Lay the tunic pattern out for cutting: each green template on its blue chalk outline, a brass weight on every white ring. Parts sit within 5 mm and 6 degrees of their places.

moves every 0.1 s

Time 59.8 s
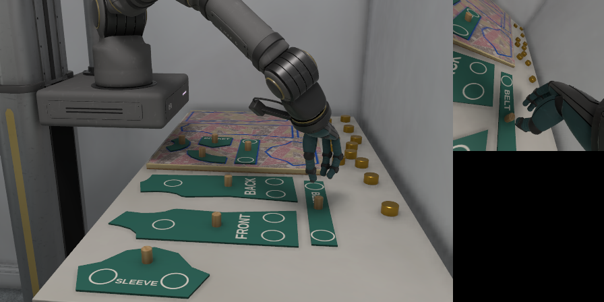C518 R540574446500600500572500569024t512521604i518558605m503557605e472487468

R501518502
R500516501
R500511501
R500507500
hold
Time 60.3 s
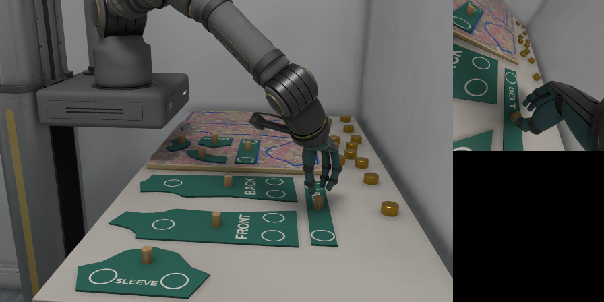C518 R541580446500600500572500569024t512521604i518558605m503557605e473490467

hold
hold
hold
R500505500
R500510500
R500516499
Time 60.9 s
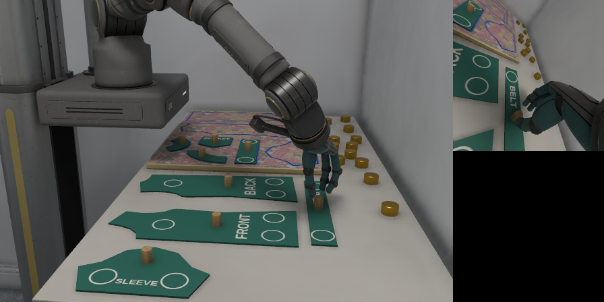C518 R541581446500600500572500569024t512521604i518558605m503557605e473492467

R500518499t500502500i500497500m501497500
R500515500t500505500i500495500m501495500
R500510500i500495500
Rt500504500i500494500m500495500
R500502500t500503500i500494500m500495500
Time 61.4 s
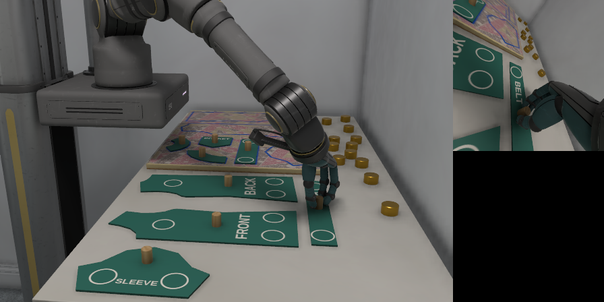C518 R540586446500600500572500569014t513526604i518552606m504552605e474496466

R500501500t500503500i500494500m500495500
Rt500499500i500499500m500495500
Rt500502500i500497499m500499500
R500499500t501506498i500495498m500499499
R500491500t501507498m500500499
R500482500t501507498m500498499
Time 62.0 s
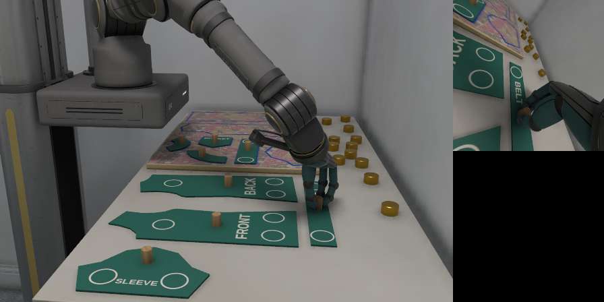C518 R540586446500600500572500569010t513526604i518549605m504549605e474496466

R500473500i499495499
R500470501
R500477500
Rt501507499
R500494500
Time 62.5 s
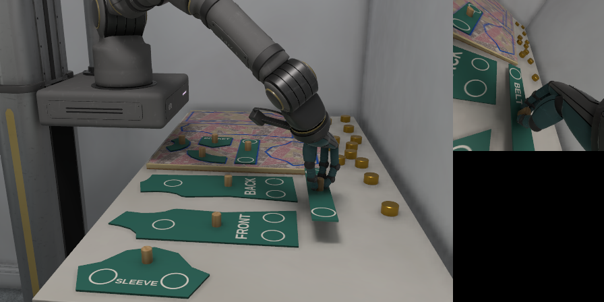C518 R540577446500600500572500569010t513526604i518549606m504549605e472489467

hold
Ri500494498
Rt500508498
R501495503
R501487507m500497499
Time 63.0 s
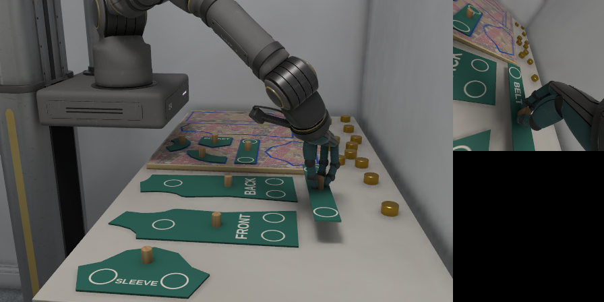C518 R540576446500600500572500569009t512527605i518548606m504549606e472488467

R502482519
R504481535t501508498
R506485552
R507489566t502509497
R507492573
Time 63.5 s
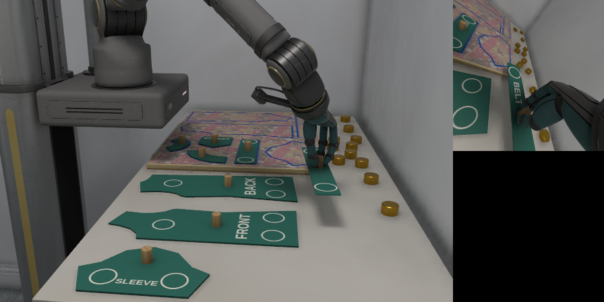C518 R542570460500600500572500569009t512527605i518548606m503549606e471477471

R507494576
R507495577
R507495577
R507496577
R507497577
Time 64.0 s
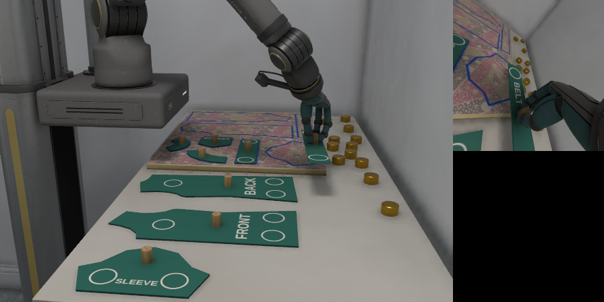C518 R545568490500600500572500569009t513527604i518549606m503549606e472468480

R507498577
R508498577
R507499577
R508499577
R507500577
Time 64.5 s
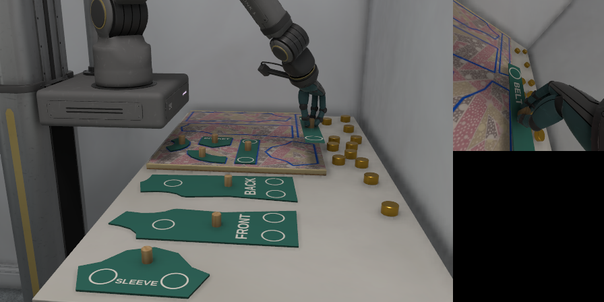C518 R549568521500600500572500569009t513527604i518549606m503549606e479465489

R508501577
R507502577
R507503576
R507503576
R508504576
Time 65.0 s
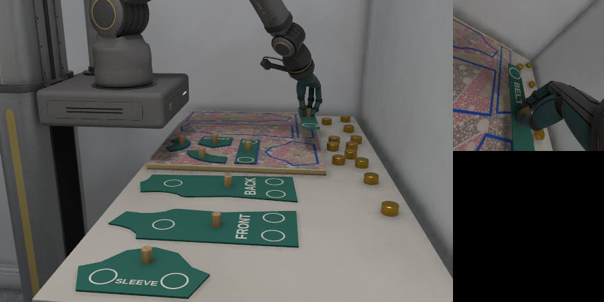C518 R552569551500600500572500569009t513527604i518549606m503549606e488465505

R508505577
R507506577500499500500
R506511570
R505518559
R504523543
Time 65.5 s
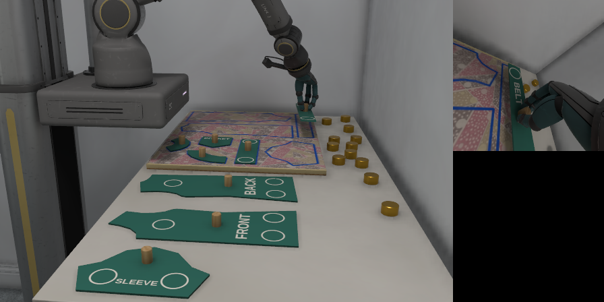C518 R555573580499600500572501570009t513527604i518549606m503549606e494470528

R502525525500500499500t501508498i499493497
R501521511
R500514504
R501507500
R500503499
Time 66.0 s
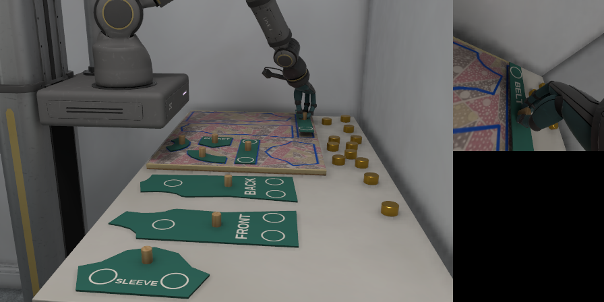C518 R556581586500600500572500570009t513527604i518548605m503548606e497476533

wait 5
R499499499
hold
hold
R500499499
hold
hold
R500502499500501500500
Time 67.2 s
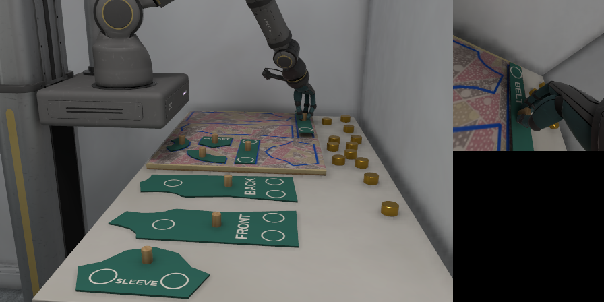C518 R556581586500600500572500570009t513527604i518548605m503548606e497477532

R500506499
R500508499500502500500
R501507499
R500505499
Rt500506499i499496499
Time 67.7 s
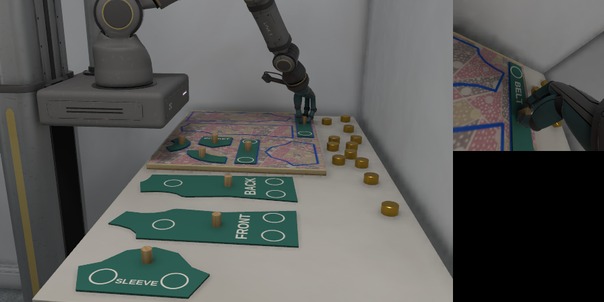C518 R556584586500600500573500568009t513526604i518548605m503548605e498478532

R500500499t500502500i500499500m500499500
R500498499t500499500i500501500m500501500
Ri500501500m500502500
Rt500498500i500502500m500502500
Rt500498500i500502500m500503500
Rt500495500i500507500m500507500
Rm500507500
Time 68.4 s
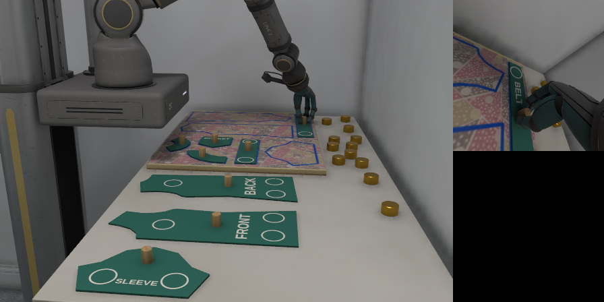C518 R556583586500600500573500568017t512523605i518552606m503553606e498478532

Rt500498500
hold
hold
R500490499
R500481499
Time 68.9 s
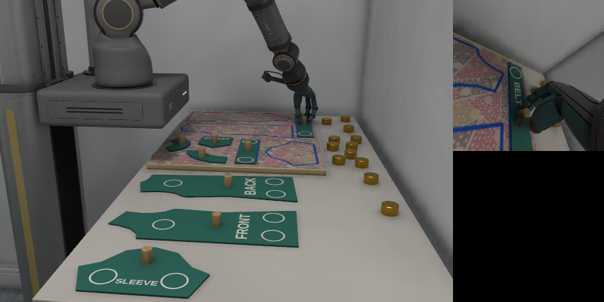C518 R556582586500600500573500568024t512521605i518557606m503558606e498478532

R498474496
R495474490500501500500
R489479475500503500500
R482486460500505500500
R475490447500507500500
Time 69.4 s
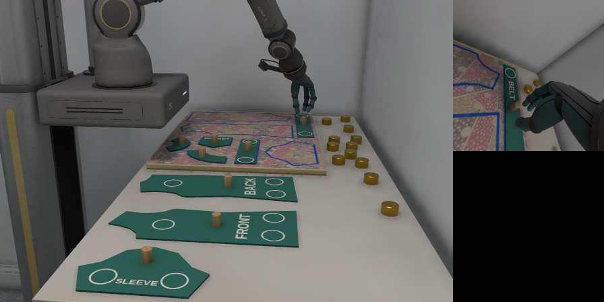C518 R552574578500600500575500566024t512521605i518557606m503558606e494469528

R470492438500508500500e486483436
R467493434500508501500
R466494432500508501500
R466495431500509501500
R466496431500509500500
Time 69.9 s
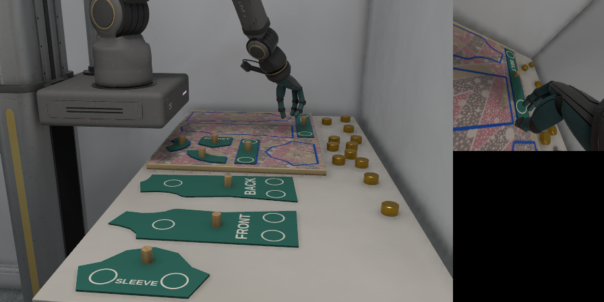C518 R539571552500600500583500556024t512521605i518557606m503558606e486464503

R467497431500509500500
R467498431500509500500
R466499431500509501500
R466500431500509501500
R466501431500509501500
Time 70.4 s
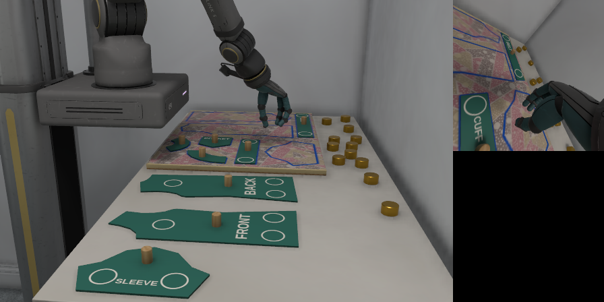C518 R526571525500600500589500546024t512521605i518557606m503558606e469461484

R467502431500509500500
R467502432500509500500
R466503432500509500500
R466504431500509500500
R466506431500510501500
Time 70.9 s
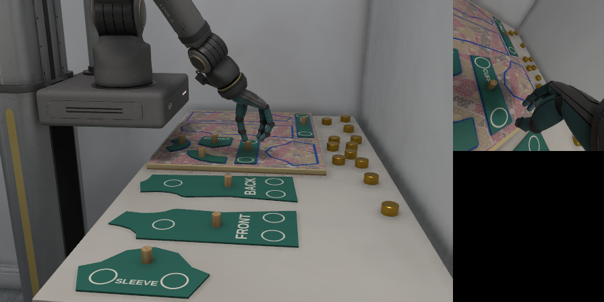C518 R512572498501600500594499535024t512521605i518557606m503558606e445463472

R467509432500509501500
R468513434499509501500
R472517443499508500500
R478519455499506500500
R486516471500504500500
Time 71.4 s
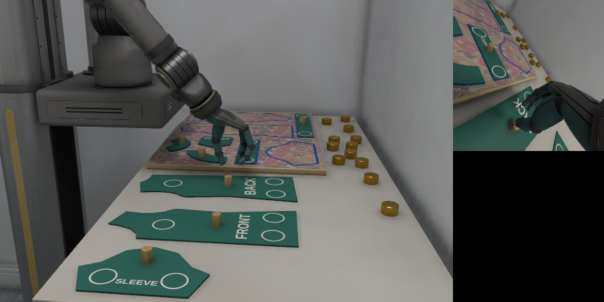C518 R501578476500600500597500525024t512521605i518557606m503558606e427470469

R493511484
hold
hold
R500501500
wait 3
R501500500
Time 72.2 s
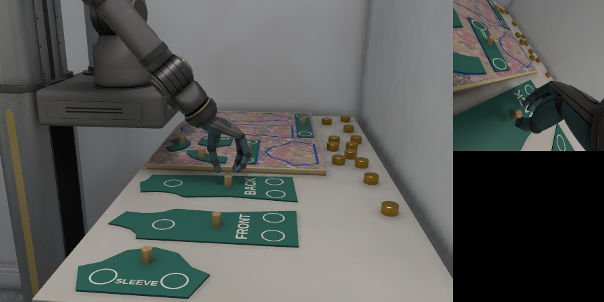C518 R499580473500600500597500524024t512521605i518557606m503558606e425473467

hold
R502500501
hold
R501500501
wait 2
R500505500
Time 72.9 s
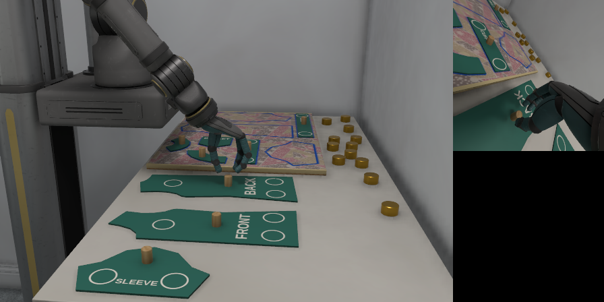C518 R500580473500600500597500524024t512521605i518557606m503558606e425473467

R500511500
R501516499
R501518500t500505500i500495500m500496500
R500515500t500507500i500493500m500494500
R500510500t500507500i500493500m500494500
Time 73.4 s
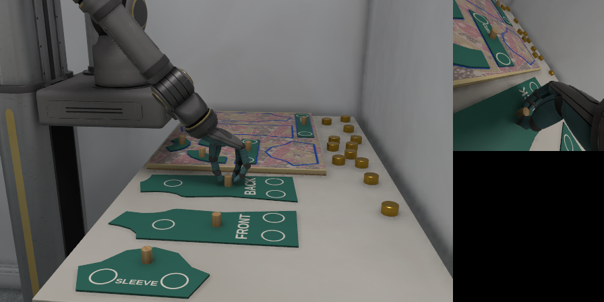C518 R500585473500600500597500524017t512524605i518554606m503555606e426477464

R500506500t500506499i500493499m500494499
Ri500498499m500494499
R501501500t500501499m500494499
Rt501504499i500496499m500499500
Rt501508498i499493498m500499499
R501499500i499494499m500500499
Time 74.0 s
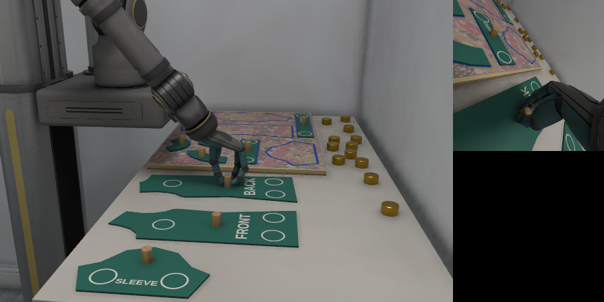C518 R500587473500600500597500524010t512527605i518549605m503549605e427478464

R500492500
R500483500
R501473500
R501470500
R501476500i500494498m501498499
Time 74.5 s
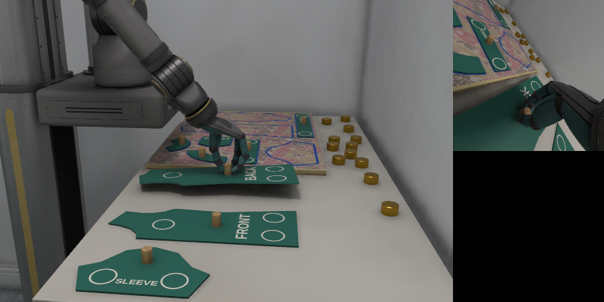C518 R500579473500600500597500524010t512527605i517550606m503550605e425473467

Rt501509498
Rt501509497i500493497
Rm500498499
hold
Ri499494498
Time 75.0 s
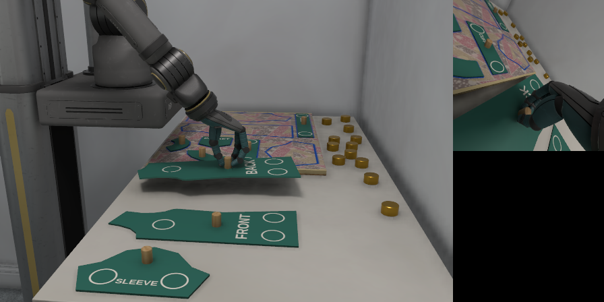C518 R500577473500600500597500524009t512527604i518549605m504550605e424470469

R502495502
R504486505
R511480513500501501500
R520477525
R530480539500502500500
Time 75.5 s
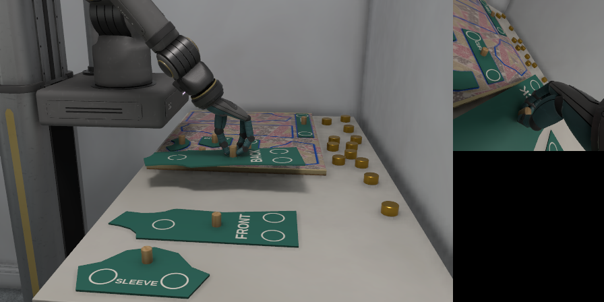C518 R503571478500600500597500523009t512528604i518549606m503550605e427466472

R536485551500502500500
R537490558500502500500
R535492563500502500500
R532494566500503500500
R528495568
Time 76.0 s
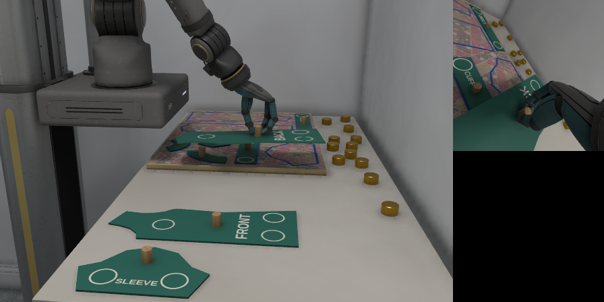C518 R517567501499600500598501520009t512528604i518549606m503550605e446457479

R523497569500503500500e550490531
R517498571e546493532
R511499572500502499500
R506499573500502499500
R500501573500502500500
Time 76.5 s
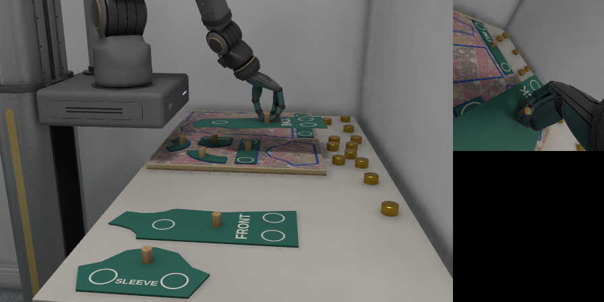C518 R523567529500600500599500516009t512528604i518549606m503550605e465454491

R495502573500502500500
R489503573500502500500e537509533
R485504572500502500500
R480506570501502500500
R476509567501502500500
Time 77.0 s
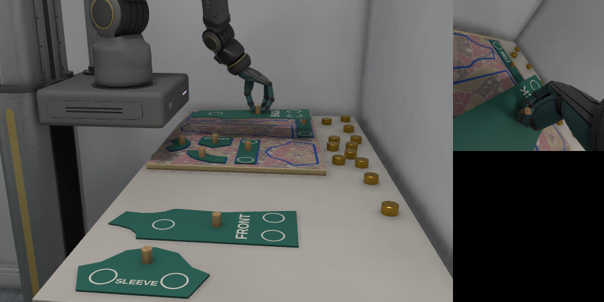C518 R519569558500600500599500513009t512528604i518549606m503550605e480458505

R475515560501502500500
R478521548e535533534
R484525532500501500500e530533527
R491524518e523529518
R495519508
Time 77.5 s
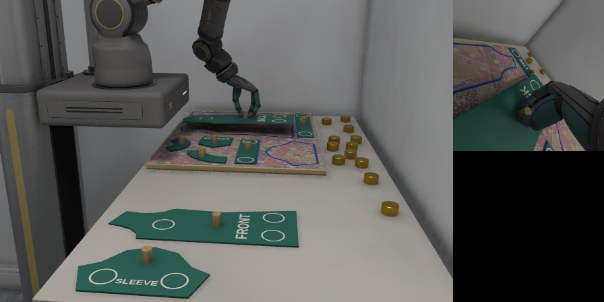C518 R512577574500600500599500511009t512528604i518549606m503550605e494469518

R498513502
Rt502509498
hold
hold
hold
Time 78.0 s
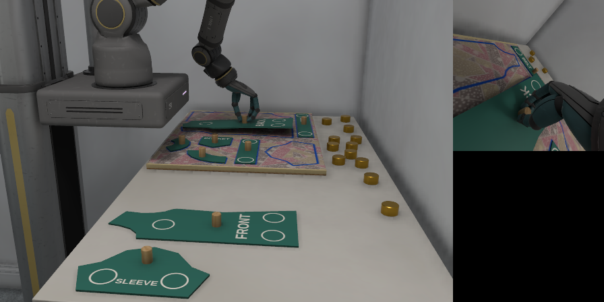C518 R512580574500600500599500511009t512528605i518549606m503550605e496472519

hold
hold
hold
R500499498
hold
hold
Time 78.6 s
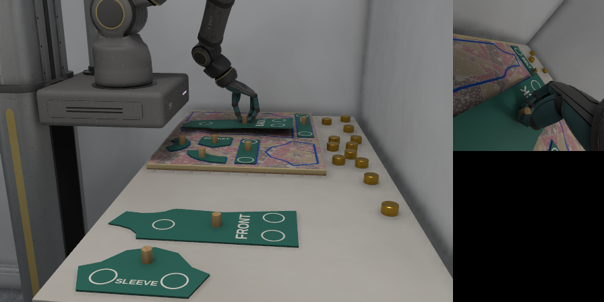C518 R512580574500600500599500511009t512528605i518549606m503550605e496472519

hold
hold
R500502500500499500500
R500506500500498500500
R500509500500497500500
R500510499
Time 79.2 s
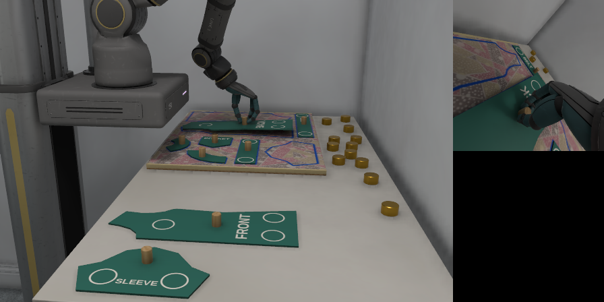C518 R512581574500600500599500513009t512528605i518549606m503550605e496473519

R500508499
R500506499
hold
Rt501507498i500495499m500499500
Rt500502500i500498500
R500499500t500499500i500501500m500501500
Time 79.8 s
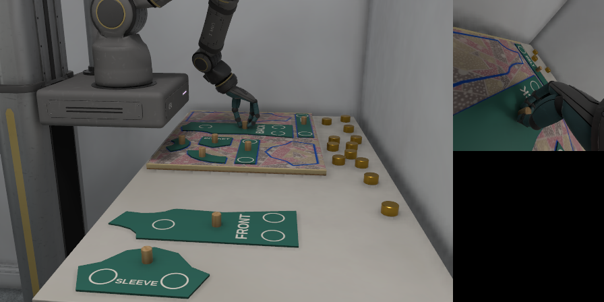C518 R512583574500600500599500514012t512526605i518550606m503551605e498475520

Rt500498500
Rt500498500i500502500m500502500
R500499499t500498500i500503500m500503500
Rt500495500i500507500m500506500
hold
Rt501497500
hold
